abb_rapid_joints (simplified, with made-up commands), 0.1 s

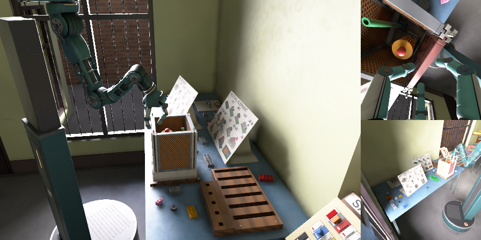R joints 68 13 116 20 -97 159, 259 -340 1044, 0 7 -100, -79 61 4, 59, tips 0 -24 152, 40 23 153, -39 22 153. Torso joints 828. Base. Camera -381 -1158 1565, 63 63 -44, 71 -71 -1
MoveAbsJ [68.5,13.1,116.4,20.3,-96.7,159.0], v10, fine, tool0;
g_MoveTo 59.4;
Set_thumb [0.0,-23.6,151.7];
Set_index [39.5,22.8,152.8];
Set_middle [-38.8,22.4,152.7];
Set_torso [827.8];
Set_base [0.0,0.0,0.0];

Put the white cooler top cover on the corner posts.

MoveAbsJ [68.4,15.5,118.8,20.6,-101.3,160.7], v200, fine, tool0;
g_MoveTo 60.3;
Set_thumb [0.0,-26.2,152.7];
Set_index [39.1,22.7,152.7];
Set_middle [-38.1,22.7,152.7];
Set_base [-0.1,0.0,0.0];
